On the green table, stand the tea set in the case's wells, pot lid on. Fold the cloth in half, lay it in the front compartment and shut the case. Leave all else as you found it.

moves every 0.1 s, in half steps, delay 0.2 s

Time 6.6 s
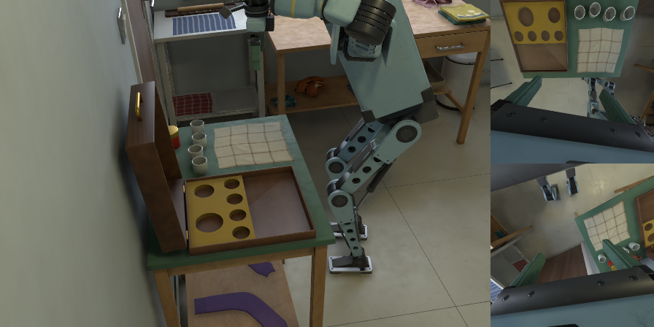C537 R525648659500600499489499401110e518619732 L501650570500600501510499599110e568612535

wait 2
B501501502
B501503504
B501504505
B502505506
B503506508
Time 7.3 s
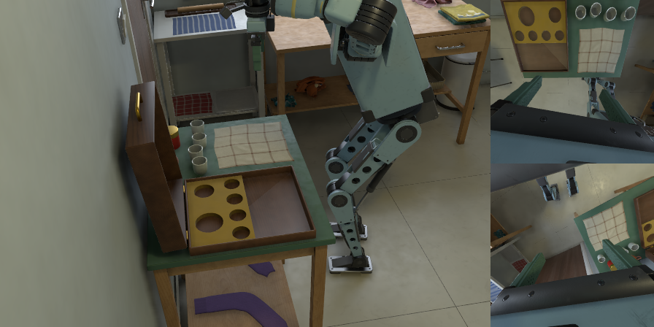C537 R524648657500600499490499400110e517619730 L501650568500600501509499600110e568612534

B503507510
B503507511
B504508512
B504509512
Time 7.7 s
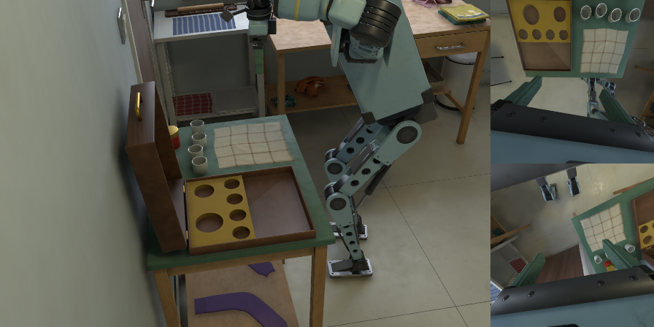C537 R523648653500600499493499400110e514619725 L502650563500600501506499600110e570612530

B504509513
B504509513
B504510514
B504510513
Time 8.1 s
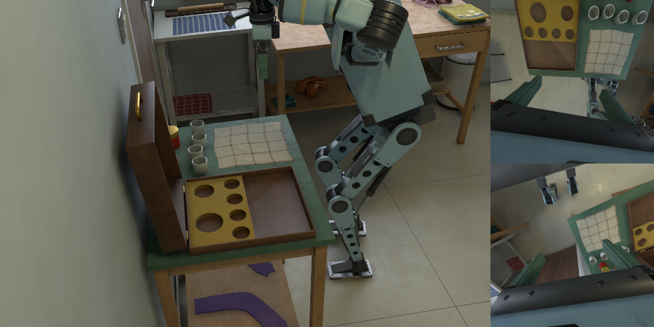C537 R521648645500600499497499400110e509619718 L505650554500600501502499600110e574612525

B504509513
B504509512
B504508512
B504508511
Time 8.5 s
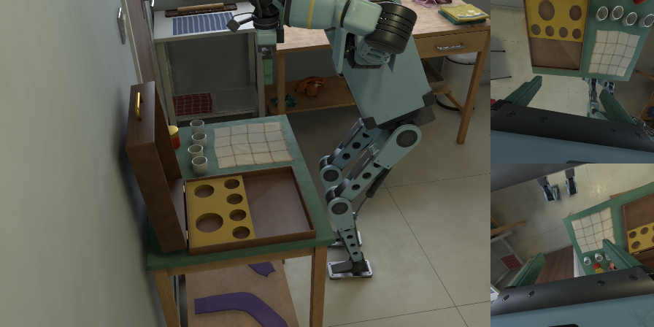C537 R520648639500600499501499400110e505619710 L507650548500600501498499600110e577612521

B503507510
B502506508
B502505507
B502504505
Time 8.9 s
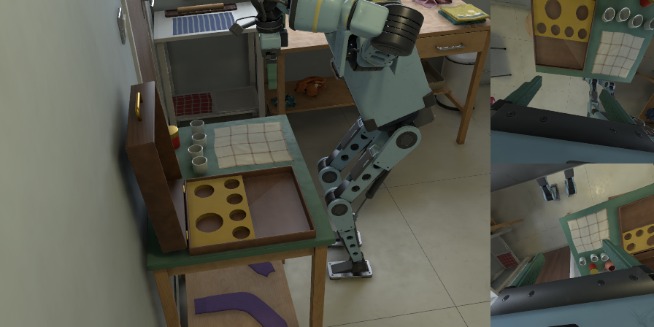C537 R519648633500600499504499400110e502619705 L509650541500600501495499600110e580612517

B501502504
hold
hold
hold
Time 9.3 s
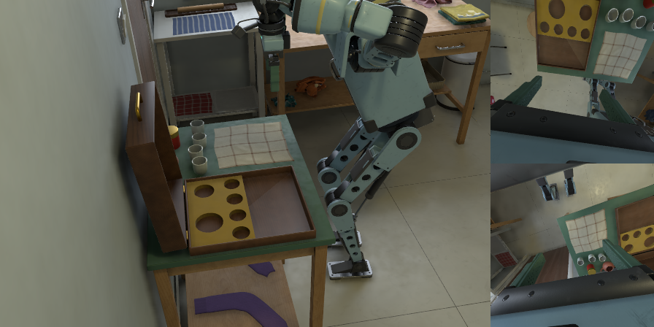C537 R519648631500600499505499400110e501619702 L509650540500600501494499600110e581612516

hold
hold
hold
hold
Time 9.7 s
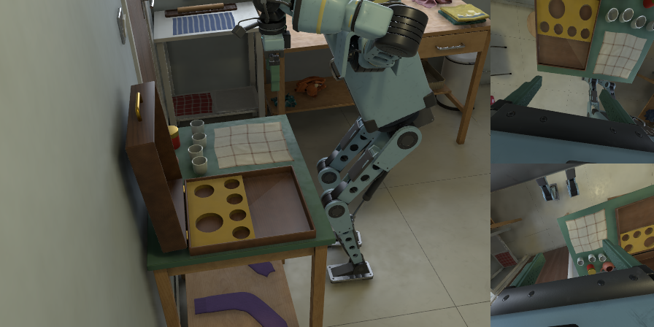C537 R519648632500600499505499400110e501619703 L509650540500600501494499600110e581612516

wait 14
B500503501
B499507502
B499512504
B498517506
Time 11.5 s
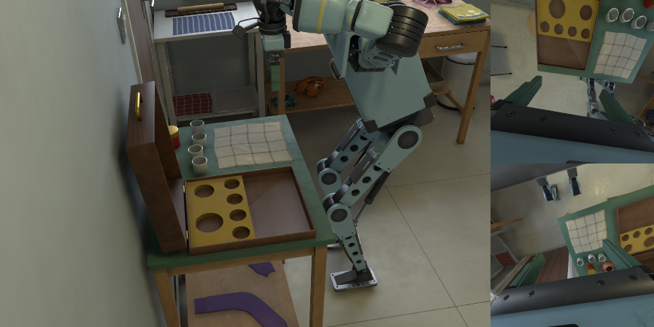C537 R519648631500600499505499400110e501619701 L510650539500600500494500600110e581612515

B498521508
B497525509
B497529510
B497532511
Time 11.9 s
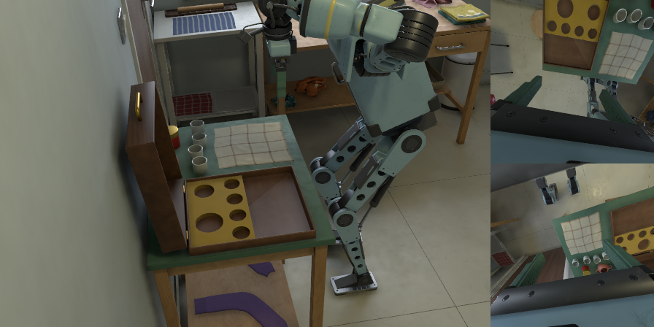C537 R522648618500600499508499400110e501619690 L514650527500600500491500600110e586612506

B497534512
B496536513
B496537513
B496537513
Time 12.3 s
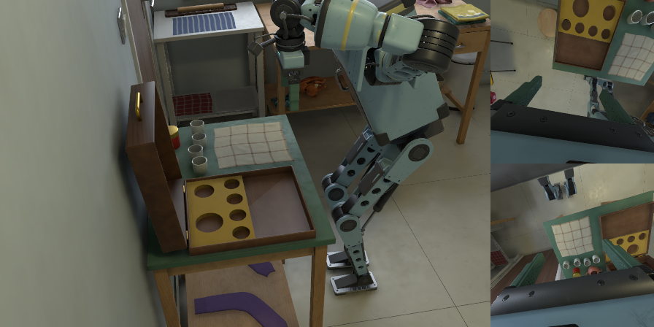C537 R525648603500600499511499401110e502619673 L520650511500600501488499599110e593612491

B496536513
B496535513
B496534512
B497531511
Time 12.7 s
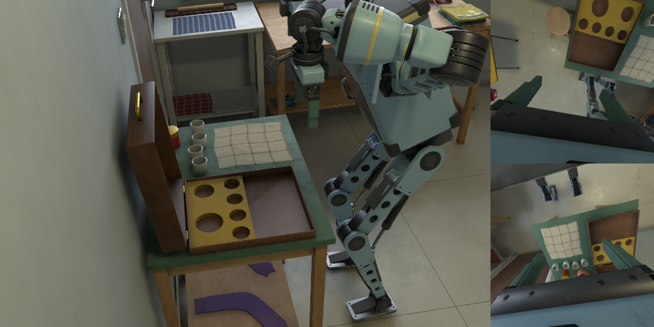C537 R529648584500600499515499401110e504619653 L529650492500600501484499599110e602612475

B497528510
B497525509
B498521507
B499516506
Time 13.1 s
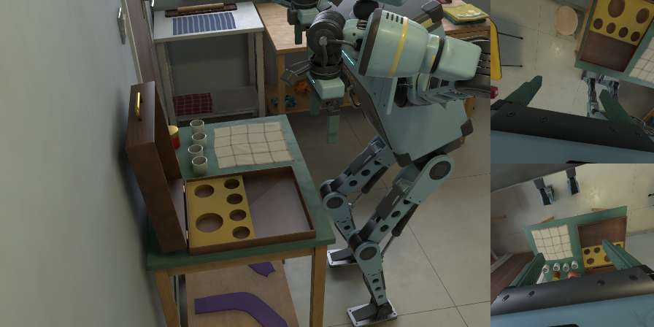C537 R534648570500600499518499402110e506619638 L536650478499600501481499598110e610612463

B499511504
B499506502
B500502503
B503501511
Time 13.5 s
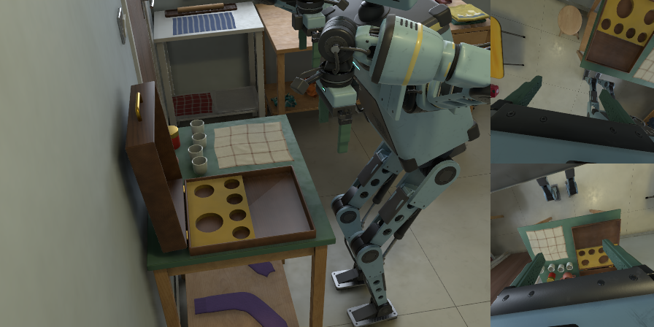C537 R535648564500600499519499402110e507619632 L539650472499600501480499598110e613612458

B508501526
B512503541
B515504554
B518504563
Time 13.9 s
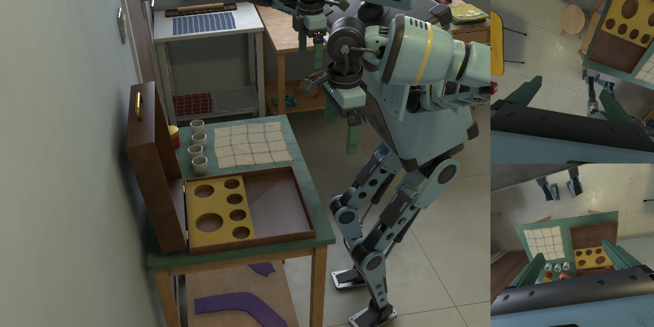C537 R535648558500600499526499403110e502619623 L545650467499600500473500596110e620612458

B520505569
B520505572
B520505571
B518504565
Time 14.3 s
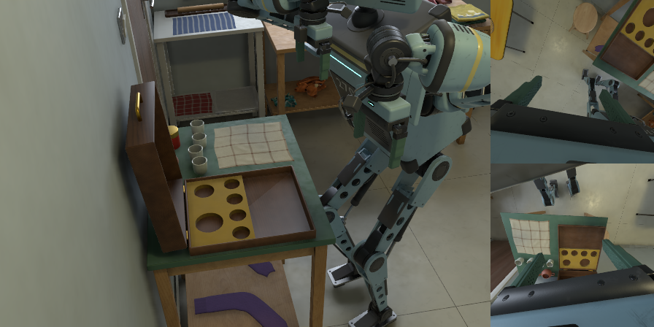C537 R536648541500600499545499411110e490619598 L564650453499600500454499589110e639612460

B516504557
B513503546
B509502533
B505501518
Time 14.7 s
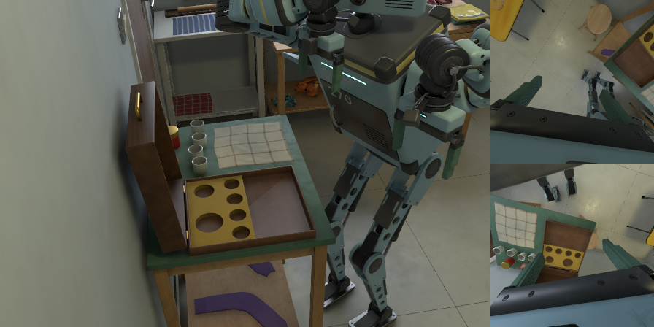C537 R539648525500600499561499421110e484619575 L584650444499600500438499579110e655612465

hold
hold
hold
hold
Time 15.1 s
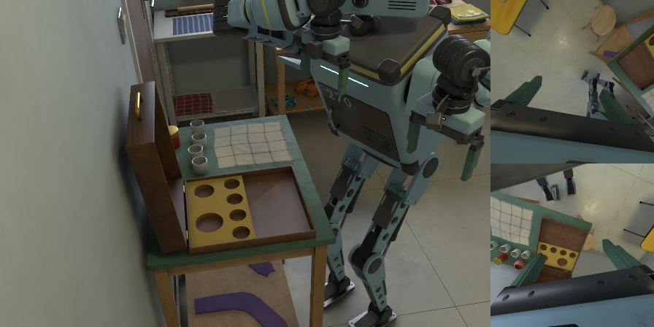C537 R540648523500600499562499422110e484619570 L586650443499600500437499578110e658612466

hold
hold
Re500514490
Re498528482
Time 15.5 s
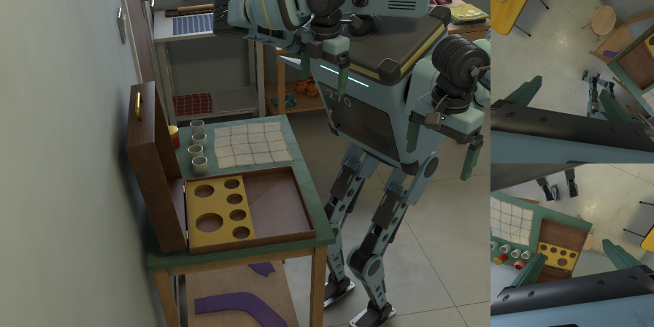C537 R540648523500600499562499422110e484619570 L586650443499600500437499578110e658612466

R500500498500500500460e499534478
R483500497493508504460e490512502
R462502494483518508460e476502523
R447500493477526509460e468502533
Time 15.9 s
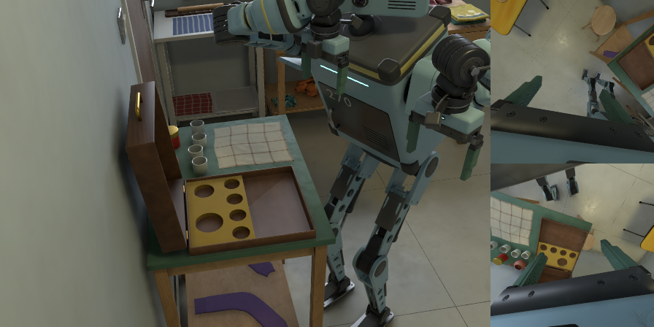C537 R538648523499600495559497419082e483624568 L586651443499600500437499578110e658612466

R445500491475528509460
R445500489475526509461
R447500489477526509500e473490545
R447498491477526509500e477476554
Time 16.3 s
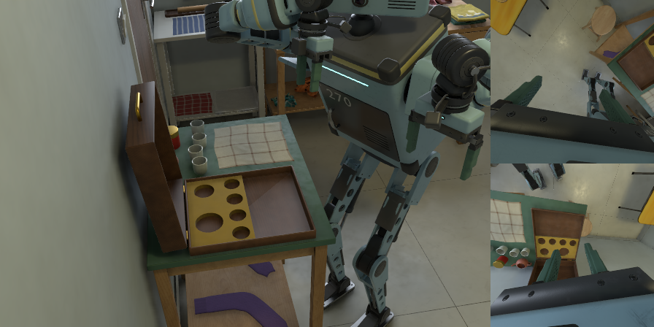C537 R526648521489597479543485411024e476624576 L586650443499600500437499578110e658612466

R445498493475526509500e482468559
R445498493475526509500e484472559
R445498491475528509500e489474553
R443498492475528509500e490482547
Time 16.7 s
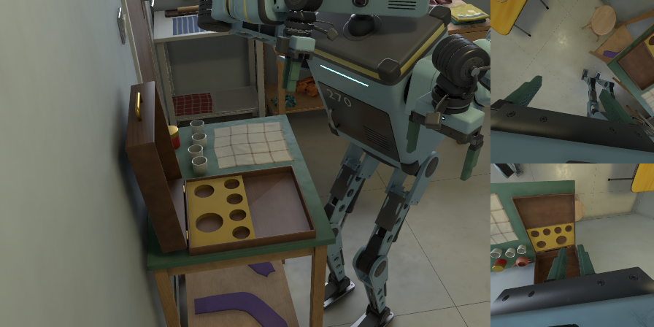C537 R515648520478592467528473408021e472619588 L586650444499600500437499578110e658612466

R445496493477526509500e488492537
R445498493477526509500
R443498494475526509500
R443498494475526509500
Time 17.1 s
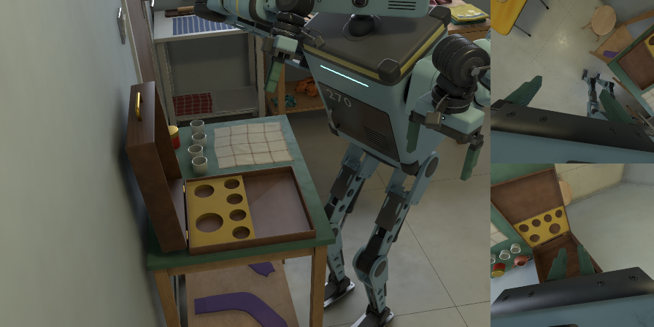C537 R501647518462582456510456411021e470617596 L586650444499600500437499578110e658612466

R443496494477526509500
R443496494477528509500
R444496496475528509500
R446496495476526511500
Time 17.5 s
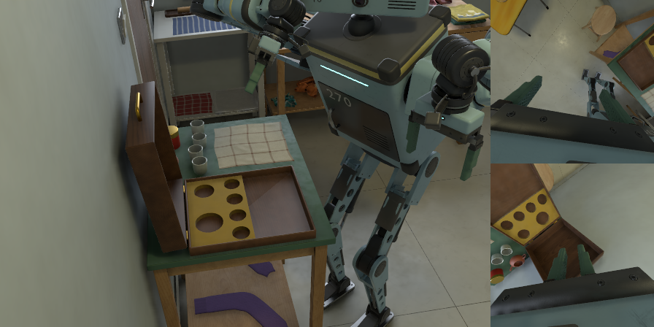C537 R490647517450572452497443418021e467618601 L586650444499600500437499578110e658612466

R444496498476526511500
R444496498475526509500
R444496498475526509500
R444496498477528509500
